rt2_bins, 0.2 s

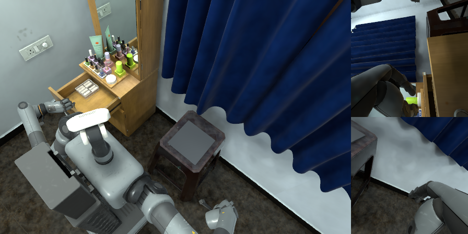R 337 -470 131, 0 0 -100, 97 -25 0, 96, tips 17 -13 122, 29 106 123, 6 107 125, -18 107 121. L 164 557 168, 89 23 -40, -39 83 -40, 7, tips 17 -30 123, 25 -63 125, 6 -44 75, -13 -41 66. Base. Camera -47 -330 1365, 43 28 -86, 68 -72 11

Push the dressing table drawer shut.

0 128 128 128 128 128 128 0 128 128 128 128 128 128 128 128 128 128 128 128 104 110 109 123 130 115 238 128 128 128 128 128 128 128 128 128 128 128 128 128 128 128
